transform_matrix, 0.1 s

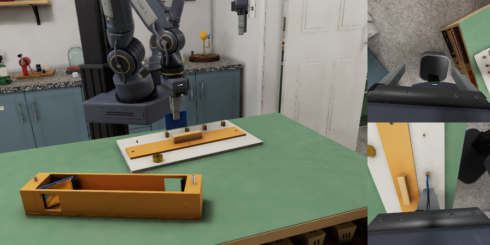R 272 -331 76, 0 0 -100, -61 79 0, 3. L 428 125 292, 0 0 -100, 0 -100 0, 110. Base. Camera 560 -1198 379, -27 90 -34, 96 27 -5
right matrix: -0.794 -0.607 0.002 0.272 -0.607 0.794 -0.002 -0.331 -0.001 -0.003 -1.000 0.076; gripper: 0.003
left matrix: 1.000 -0.001 -0.002 0.428 -0.001 -1.000 0.000 0.125 -0.002 0.000 -1.000 0.292; gripper: 0.110
base: 0.000 0.000 0.000

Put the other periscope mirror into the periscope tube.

right matrix: -0.778 -0.628 0.009 0.277 -0.628 0.778 0.003 -0.346 -0.009 -0.004 -1.000 0.116; gripper: 0.000
left matrix: 1.000 -0.001 0.000 0.428 -0.001 -1.000 0.000 0.125 0.000 0.000 -1.000 0.292
base: 0.000 0.000 0.001
